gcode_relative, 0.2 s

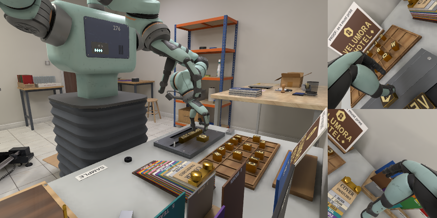R 468 -86 250, 0 0 -100, 100 0 0, 81, tips 13 -10 103, 18 89 104, 3 90 105. L 380 170 73, -1 0 -100, -100 2 1, 18, tips 13 -18 105, 13 -60 105, 5 -36 62. Base. Camera 713 -421 303, -64 74 -22, 76 65 0

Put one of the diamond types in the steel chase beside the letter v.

T1 G91 G1 X0.3 Y0.3 Z-0.1
T2 G91 G1 X38.6 Y14.8 Z0.9 A0.2 B-0.5 C-0.8 S17.9
